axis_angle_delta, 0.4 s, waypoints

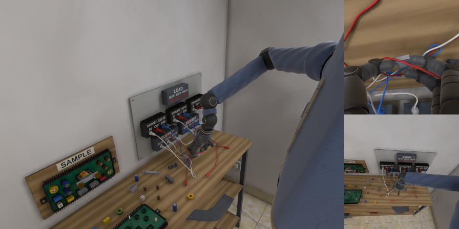R 668 -324 46, 33 -8 -94, 29 96 2, 23, tips 0 -26 160, 15 26 162, -15 15 158. Base. Camera 113 538 750, 60 -70 -40, -77 -63 -6

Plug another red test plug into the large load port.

position: -0.5 0.6 -0.6; rotation: 0.08 0.49 -0.87 4.8; gripper: 0.9; thumb: 0.0 0.8 -0.4; index: 0.0 -1.1 -0.5; middle: 0.0 0.0 0.0
base: 0.0 0.0 0.0
